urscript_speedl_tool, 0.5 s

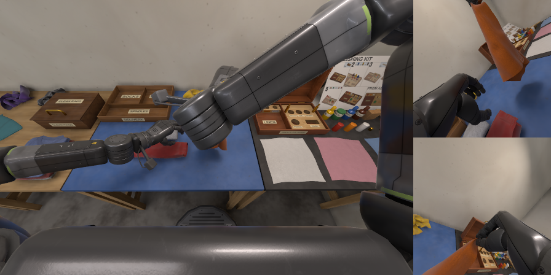R 56 252 334, 22 81 55, 30 -59 75, 0, tips 14 38 126, 21 50 126, 5 53 127, -12 47 122, -28 48 110. L -126 477 338, 30 88 36, -57 47 -67, 39, tips 15 -19 125, 21 -74 126, 4 -74 126, -13 -74 121, -27 -77 109. Base. Head 0 54. Camera 624, 0 82 58, 100 0 0

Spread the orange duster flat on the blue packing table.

speedl(in_tool([0.001, 0.000, 0.000, 0.00, 0.00, 0.00]), a=5) # right
rq_move(255) # right
set_thumb([0.000, 0.000, 0.000]) # right
set_index([0.000, 0.000, 0.000]) # right
set_middle([0.000, 0.000, 0.000]) # right
set_ring([0.000, 0.000, 0.000]) # right
set_little([0.000, 0.000, 0.000]) # right
speedl(in_tool([-0.001, 0.000, 0.000, 0.00, 0.00, 0.00]), a=5) # left
rq_move(151) # left
set_thumb([0.000, 0.000, 0.000]) # left
set_index([0.000, 0.000, 0.000]) # left
set_middle([0.000, 0.000, 0.000]) # left
set_ring([0.000, 0.000, 0.000]) # left
set_little([0.000, 0.000, 0.000]) # left
set_base([0.000, 0.000, 0.000])
set_head([0.00, 0.00])
